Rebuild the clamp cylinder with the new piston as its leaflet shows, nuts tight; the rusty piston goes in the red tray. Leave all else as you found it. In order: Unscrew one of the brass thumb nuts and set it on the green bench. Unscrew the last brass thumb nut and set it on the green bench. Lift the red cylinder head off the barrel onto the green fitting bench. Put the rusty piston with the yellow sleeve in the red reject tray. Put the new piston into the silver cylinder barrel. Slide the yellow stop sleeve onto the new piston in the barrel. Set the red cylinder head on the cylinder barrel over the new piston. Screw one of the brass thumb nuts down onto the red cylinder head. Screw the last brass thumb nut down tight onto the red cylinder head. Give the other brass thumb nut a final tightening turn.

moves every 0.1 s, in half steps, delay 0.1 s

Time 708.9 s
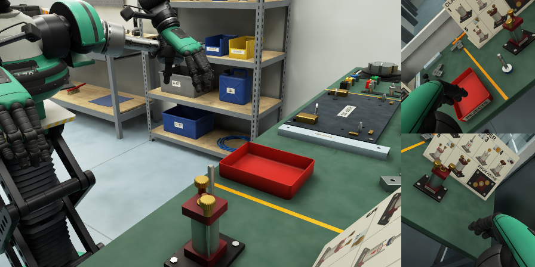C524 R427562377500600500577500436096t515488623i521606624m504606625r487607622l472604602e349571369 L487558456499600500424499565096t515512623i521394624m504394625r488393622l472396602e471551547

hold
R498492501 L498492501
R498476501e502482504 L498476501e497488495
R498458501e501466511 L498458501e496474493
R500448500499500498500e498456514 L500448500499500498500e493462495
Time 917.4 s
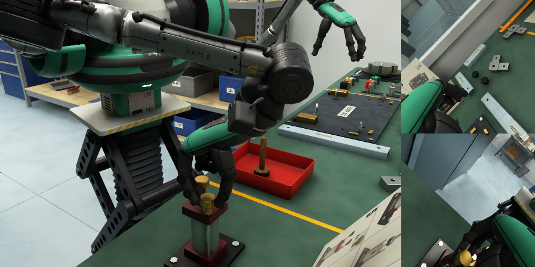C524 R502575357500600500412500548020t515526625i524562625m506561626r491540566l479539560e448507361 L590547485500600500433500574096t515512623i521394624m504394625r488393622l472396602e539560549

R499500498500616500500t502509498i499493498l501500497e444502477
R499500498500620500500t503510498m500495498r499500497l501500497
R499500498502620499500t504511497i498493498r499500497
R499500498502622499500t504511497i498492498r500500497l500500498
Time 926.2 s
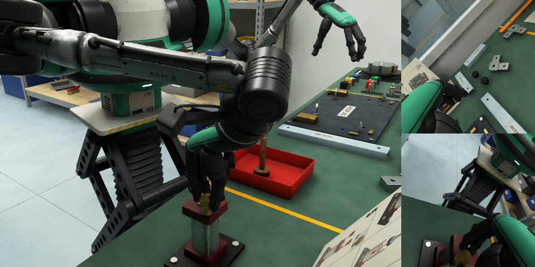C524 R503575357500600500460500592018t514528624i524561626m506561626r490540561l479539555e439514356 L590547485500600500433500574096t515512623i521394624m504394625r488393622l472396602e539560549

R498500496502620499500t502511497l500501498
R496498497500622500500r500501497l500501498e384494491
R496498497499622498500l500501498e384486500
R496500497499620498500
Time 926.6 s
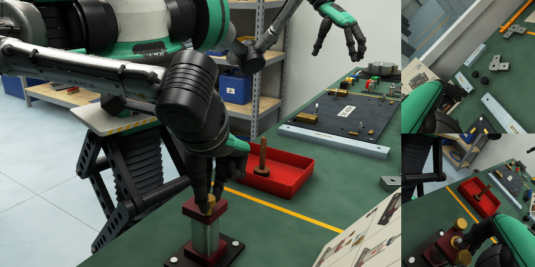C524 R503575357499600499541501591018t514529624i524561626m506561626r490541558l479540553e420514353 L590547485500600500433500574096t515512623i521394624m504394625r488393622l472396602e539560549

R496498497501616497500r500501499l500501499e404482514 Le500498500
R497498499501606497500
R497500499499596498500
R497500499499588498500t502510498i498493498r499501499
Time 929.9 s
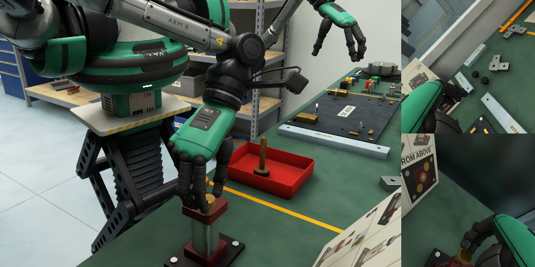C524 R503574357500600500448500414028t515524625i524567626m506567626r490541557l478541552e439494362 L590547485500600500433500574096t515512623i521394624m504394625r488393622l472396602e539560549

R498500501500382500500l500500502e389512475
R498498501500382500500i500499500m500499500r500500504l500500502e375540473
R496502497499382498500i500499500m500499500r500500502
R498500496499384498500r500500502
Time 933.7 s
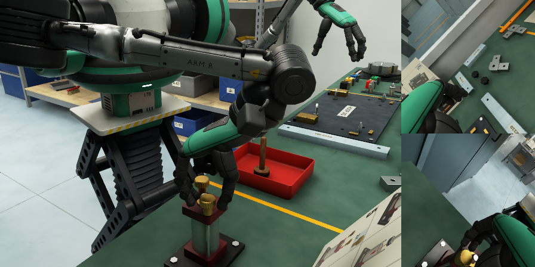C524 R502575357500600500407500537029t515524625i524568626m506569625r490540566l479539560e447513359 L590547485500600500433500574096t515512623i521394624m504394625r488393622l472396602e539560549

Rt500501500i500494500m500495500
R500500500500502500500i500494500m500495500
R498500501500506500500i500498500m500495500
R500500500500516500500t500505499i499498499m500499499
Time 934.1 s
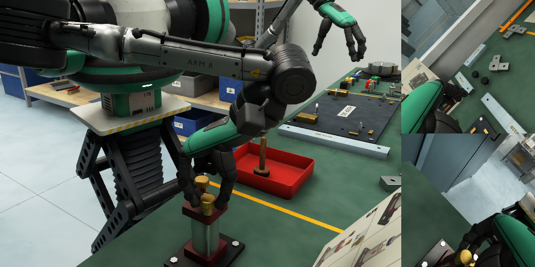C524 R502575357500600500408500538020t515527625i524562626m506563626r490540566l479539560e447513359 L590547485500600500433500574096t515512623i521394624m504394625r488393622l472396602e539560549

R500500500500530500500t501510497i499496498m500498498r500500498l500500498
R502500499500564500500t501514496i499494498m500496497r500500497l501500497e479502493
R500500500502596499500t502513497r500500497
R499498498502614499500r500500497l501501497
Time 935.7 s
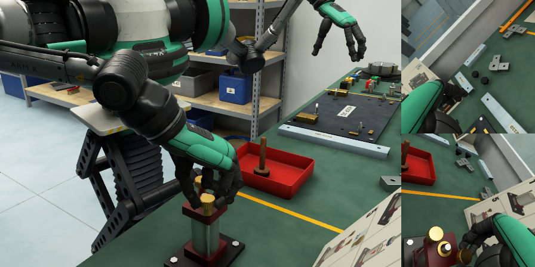C524 R502575357499600500599501517017t515530624i525562626m506562625r490542557l478541551e397510357 L590547485500600500433500574096t515512623i521394624m504394625r488393622l472396602e539559549

R499500503500582500500e499512498
R498500501498590501500
R498498501498598501500
R498500501498606501500
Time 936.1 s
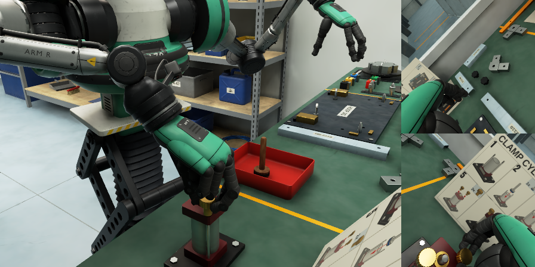C524 R502576357499600502591501459017t515530624i524562625m506562625r490542556l478542551e397510357 L590547485500600500433500574096t515512623i521394624m504394625r488393622l472396602e539559549

R499500503498614501500
R501500502498618501500
R501500502496620502500e622486497
R501500502499620503500
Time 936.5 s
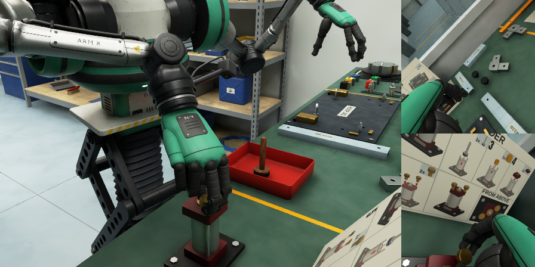C524 R502576357501600502537501407017t516529624i524562625m506562625r490542556l478542551e412509354 L590547485500600500433500574096t515512623i521394624m504394625r488393622l472396602e539559549

R501500502500620504500e614500513
R499500503500620504500e605482522 Le496496502
R499500503500620504500e598452536
R501500502499620503500t501511497m500496499r500501500e589446543
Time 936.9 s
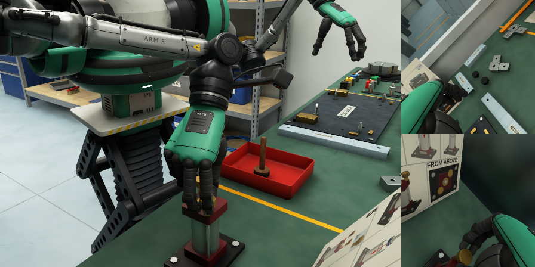C524 R502576357501600501456501410017t516529624i524562625m506561625r490542556l478542551e434507356 L590547485500600500433500574096t515512623i521394624m504394625r488393622l472396602e539559549

R501498502499616503500e565464537
R501498502500578500500
R500500500500534500500
hold
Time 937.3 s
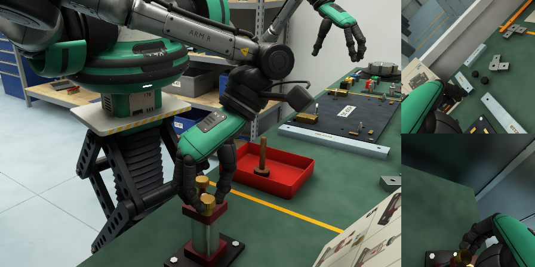C524 R502576357500600500407500463017t516529624i524562625m506562625r490543556l478542551e447500362 L590547485500600500433500574096t515512623i521394624m504394625r488393622l472396602e539560549

hold
hold
R500498500501494502500t501506498i499496499m500498499
R500498500500490500500t500501500i500499500m500499500
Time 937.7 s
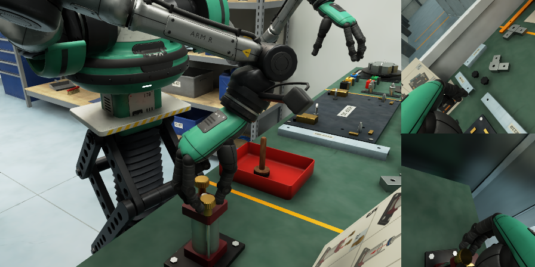C524 R502576357500600499406500466017t515529624i524562625m506562625r490543556l478542551e448500363 L590547485500600500433500574096t515512623i521394624m504394625r488393622l472396602e539559549

R500496500500478500500t500499500i500501500m500501500
R500494500500462500500t500499500i500501500m500502500e487482500
R500494500500432500500t500498500i500502500m500503500
R500496500499402498500t500497500i500502500m500503500e453470492
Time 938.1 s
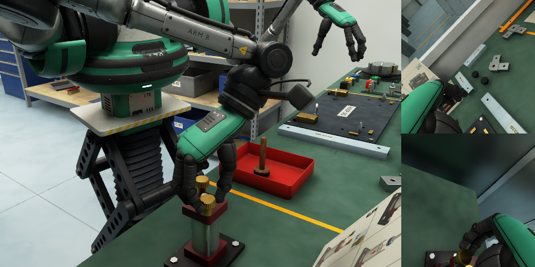C524 R502575357500600500412500452021t515527625i524564626m506563625r490543556l478542551e446499362 L590547485500600500433500574096t515512623i521394624m504394625r488393622l472396602e539559549

R498500501499386498500t500496500i500506500m500506500r500499502l500499502
R498498501500382500500r500500504l500499503e424474487
R500498500500382500500t500499500i499503500r500499504l501497504
R500498500499380498500r501497504l501499505
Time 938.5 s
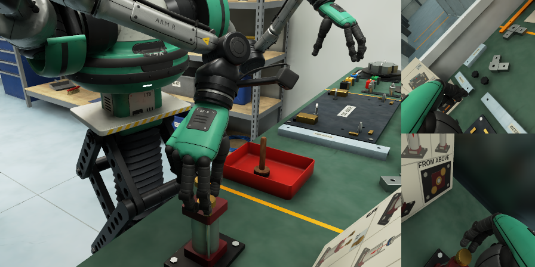C524 R502575357500600500467500406030t515524624i524569626m506569625r490542558l478541553e435493360 L590547485500600500433500574096t515512623i521394624m504394625r488393622l472396602e539559549

R498500501499382498500r500497504e380528479
R498500501499382498500r500499505l500501503e372556481
R499500498499384498500l500500502
R498500496499388498500
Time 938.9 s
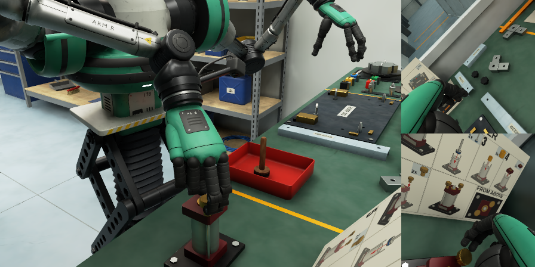C524 R503575358499600500547501412031t515524624i523570626m506570625r490539564l478540558e413498357 L590547485500600500433500574096t515512623i521394624m504394625r488393622l472396602e539559549

R498500496501398497500
R499500498502410499500
R500498496502418499500
R500500496501420497500e488524499
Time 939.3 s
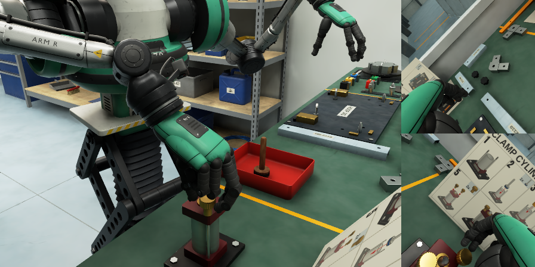C524 R502575358499600500594501465031t515524624i523570626m506570625r490540566l478539559e397505358 L589547485500600500433500574096t515512623i521394624m504394625r488393622l472396602e539559549

R500500496501422497500e496544493
R501500497502420499500e510556488 Le500500500
R499500498502412499500e527556487
R499500498502404499500
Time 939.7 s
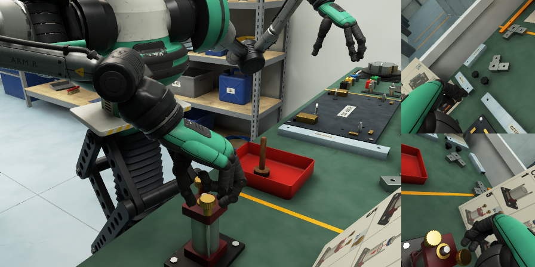C524 R502575357499600499598501520031t515524624i523570626m506570625r490540566l478539559e397512357 L590547485500600500433500574096t515512623i521394624m504394625r488393622l472396602e539559549

R500500500500394500500
R502500499500386500500
R501500502501382502500e609510490
R501500502501380502500
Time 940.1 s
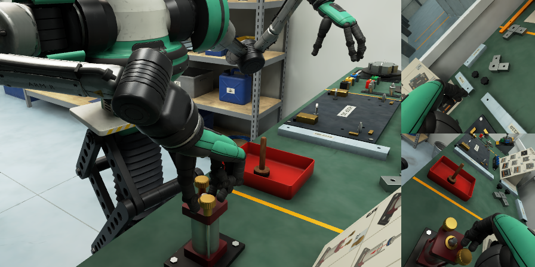C524 R502575357500600499560501580031t515524624i523570626m506570625r490540566l478539559e409518353 L589547485500600500433500574096t515512623i521394624m504394625r488393622l472396602e539559549

R501500502500380500500e617496506
R501500502498380501500e608488515
R500500500496380502500
R500502500496380502500e588490523
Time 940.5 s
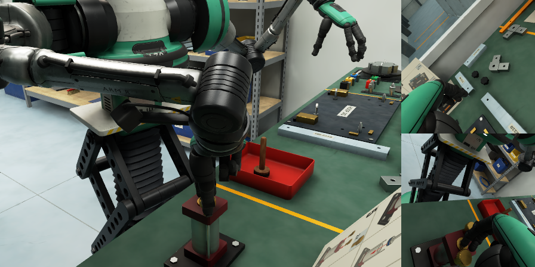C524 R502575357501600500482500598031t515524624i523570626m506570625r490540566l478539559e431518354 L590547485500600500433500574096t515512623i521394624m504394625r488393622l472396602e539559549

R500502500497382504500e573476526
R499502498496382502500e556464523
R499502498496414502500m501502501
R497500499496458502500
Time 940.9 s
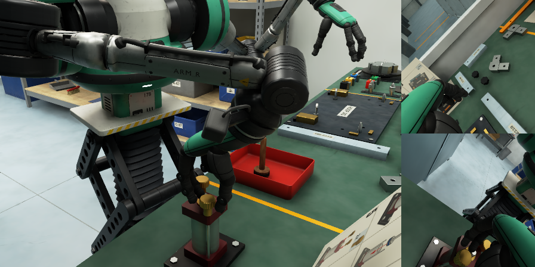C524 R503575357501600501416500554031t515524624i523570626m506569625r490540566l478539559e445514358 L590547485500600500433500574096t515512623i521394624m504394625r488393622l472396602e539559549

hold
R499500498
hold
Rt500504500i500495500m500495500
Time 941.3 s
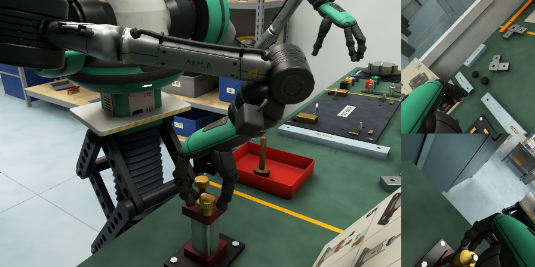C524 R502575357500600500407500537031t515524624i523570626m507570626r490540566l478539559e447513359 L590547485500600500433500574096t515512623i521394624m504394625r488393622l472396602e539559549

Rt500505500i500494500m500494500
Rt500505500i500494500m500494500
R499500498500502500500t500505500i500494500m500494500
Rt500499500i500494500m500494500
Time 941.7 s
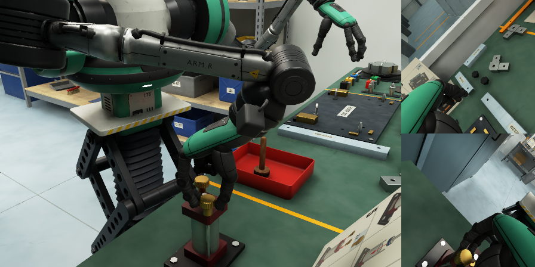C524 R502575357500600500407500538022t515527625i523564626m507565626r490540566l478539559e447513359 L590547485500600500433500574096t515512623i521394624m504394625r488393622l472396602e539559549

R498500501500504500500t500502499i500498499m500498499
R500500500500508500500t501507498i500497498m499497498r500500499
R502500499500516500500t501513497i499496498m499496498r500500497l501500498
R500498500500534500500t502514497i499495499m500495498
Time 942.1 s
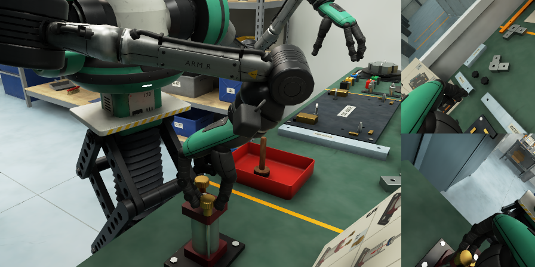C524 R502576357500600500409500540020t515527624i524561625m506562626r490540566l478539559e446513359 L590547485500600500433500574096t515512623i521394624m504394625r488393622l472396602e539559549

R498498501500570500500i499494499r500500497l501500497e475504490
R498498501500602500500i499493498r500500497
R499498498502618499500r500500497l501500498
R497500499502620499500r500500497l500500498e419508476
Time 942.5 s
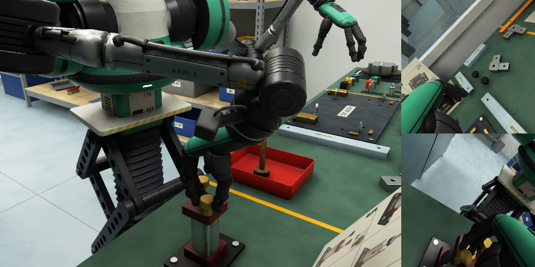C524 R503576357500600499434501575018t515529624i524561626m507562625r490540562l479539556e442515357 L590547485500600500433500574096t515512623i521394624m504394625r488393622l472396602e539559549

R497498499502620499500
R497498499502620499500m499494498r500501497l500500498e394494484
R499498498502622499500
R497498499501622497500t504512497l500501498e384490500
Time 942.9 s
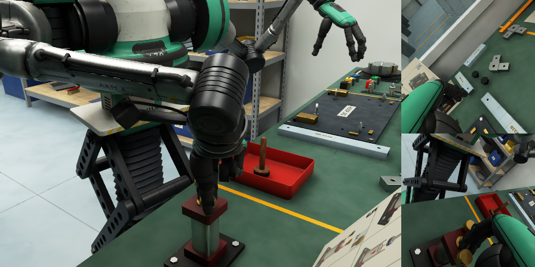C524 R503576357499600499511501599018t514529624i524561626m506562626r490540559l479540554e425516353 L590547485500600500433500574096t515512623i521394624m504394625r488393622l472396602e539559549

R497498499499622498500
R497498499499616498500r499501499
R497498499501606497500e426478517 Le500498500
R497498499501596497500t503511497m500494497r500501499l500501499
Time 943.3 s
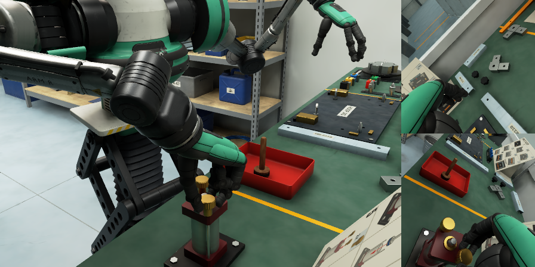C524 R503576357499600499581502559017t515530624i524562626m506562626r490541557l478540552e404513355 L590547485500600500433500574096t515512623i521394624m504394625r488393622l472396602e539559549

R498498501499588498500
R498500501500584500500
R499500503500582500500i498492497r500502499e487508502
R498500501500586500500e498520496
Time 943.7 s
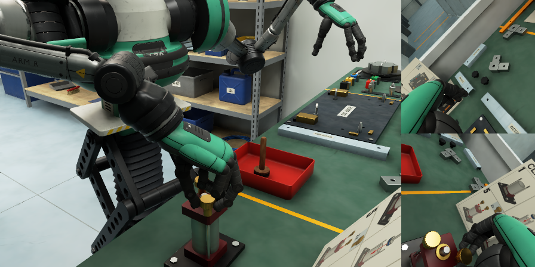C524 R502576357499600500600501500017t515530624i524562626m506562625r490542556l478541551e396509357 L590547485500600500433500574096t515512623i521394624m504394625r488393622l472396602e539559549

R498498501499594498500
R498498501497602499500
R501498502498610501500
R501498502498616501500
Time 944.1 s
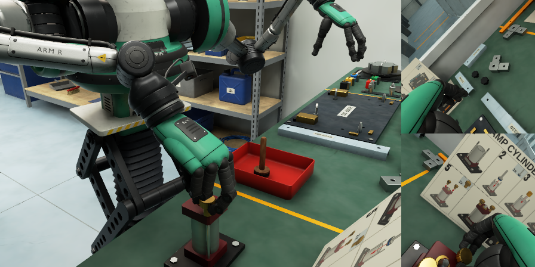C524 R502576357500600501580501440017t516530624i524563625m506562625r490543556l478541551e399511356 L590547485500600500433500574096t515512623i521394624m504394625r488393622l472396602e539559549

R501498502498620501500e616486491
R500500500499622503500
R500498500499622503500e620496507
R501500502499620503500e607498513
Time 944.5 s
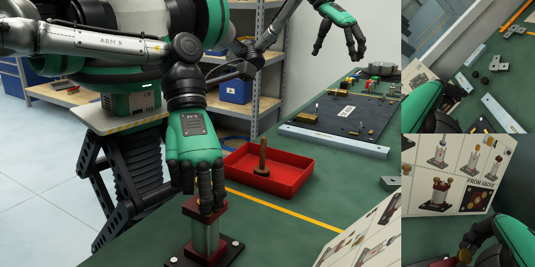C524 R502576357501600501511501401017t516529624i524562625m506562625r490543556l478541551e420509354 L590547485500600500433500574096t515512623i521394624m504394625r488393622l472396602e539559549

R499500503499620503500t500511497e600472526 Le502500499
R499500503501620502500e592448537
R501498502501620502500e583448541
R501498502501606502500e565462537
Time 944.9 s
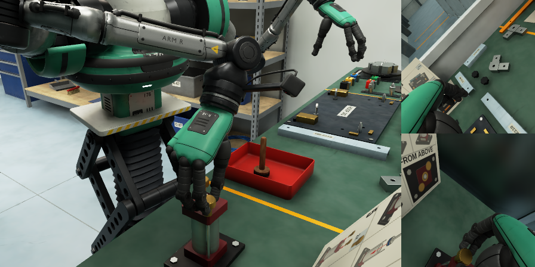C524 R502576357501600500433501425017t515529624i524562625m506561625r490543556l478541551e440504358 L590547485500600500433500574096t515512623i521394624m504394625r488393622l472396602e539559549

R500498500501564502500
hold
hold
hold
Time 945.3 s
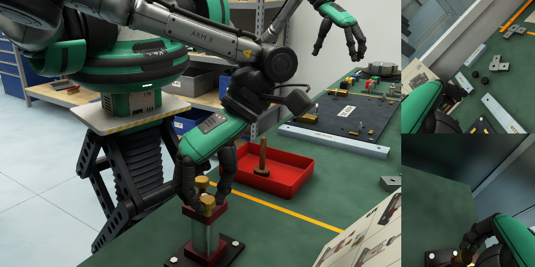C524 R502576357500600500406500466017t515529624i524562625m506562625r490543556l478541551e448499363 L590547485500600500433500574096t515512623i521394624m504394625r488393622l472396602e539559549

R499498503500496500500t502510497i499493498m500495498
R499496503500490500500t501505499i499497499m500498499
R500494500500478500500t499500500i500501500m500501500
R500492500500462500500t499499500
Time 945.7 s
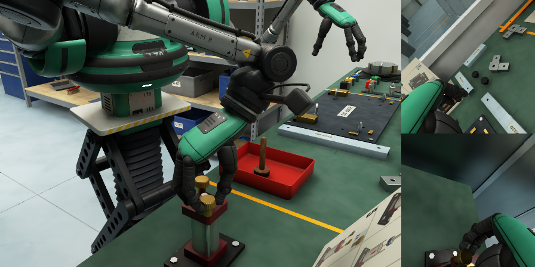C524 R502576357500600500407500463018t515529624i524562625m506562625r490543556l478541551e448499363 L590547485500600500433500574096t515512623i521394624m504394625r488393622l472396602e539559549

R500492500499428498500t499498500i500501500m500502500e472472498
R500496500499396498500t500498500i500502500m500502500e453464495
R498498501498376501500t500496500i500504500m500504500
R498498501498372501500i500505500m500506500r500498504l500500503
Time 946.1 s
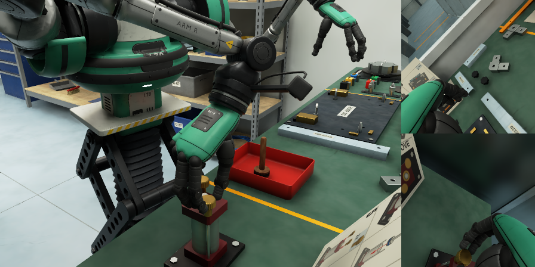C524 R503575357501600501434501425023t515527624i524565625m506565625r490543556l478541551e442495362 L590547485500600500433500574096t515512623i521394624m504394625r488393622l472396602e539559549

R498498501499372498500m500504500l500499503e397488482
R498500501499374498500r500498507l501498506e378518476
R498500501499372498500r500500504e364556474
R499500498499374498500r500500504l500500503
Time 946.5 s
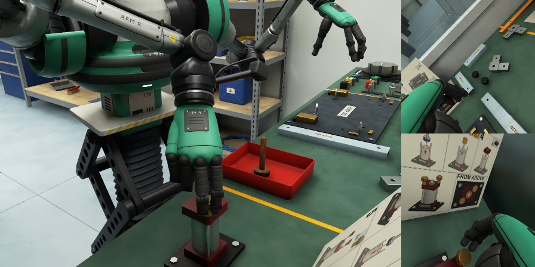C524 R502575357500600500516500401031t514524624i524569625m506570625r490541560l478540555e423493358 L590547485500600500433500574096t515512623i521394624m504394625r488393622l472396602e539559549

R498498496499384498500l500500502
R498500496499396498500r500500502
R499500498502404499500e442516509
R499500498502412499500r500499501l500500501
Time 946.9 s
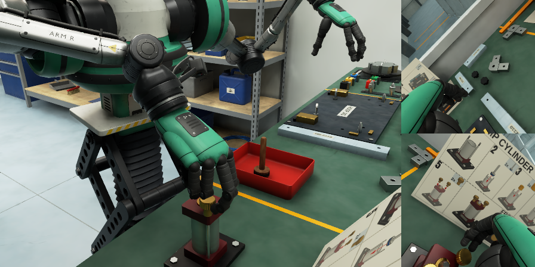C524 R502575358499600499583501445031t514524624i524569625m506570625r490541564l478539559e401503357 L589547485500600500433500574096t515512623i521394624m504394625r488393622l472396602e539559549

R501498497501420497500e480524501
R500500496501422497500r500499501e490546494
R500500496502418499500e504560489 Le500498500
R500500496502414499500e521564487
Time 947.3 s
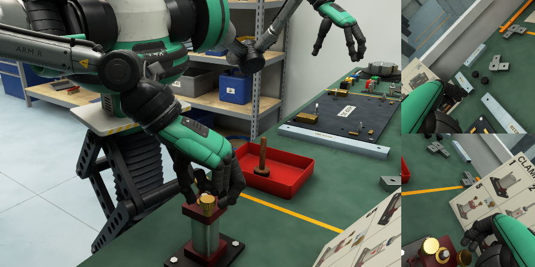C524 R502575358499600499600501500031t514524624i524569625m506570625r490540566l478539560e396508357 L590547485500600500433500574096t515512623i521394624m504394625r488393622l472396602e539560549

R499502498503406501500e539556485
R499502498503392501500
R500500500500378500500
R503502501500372500500
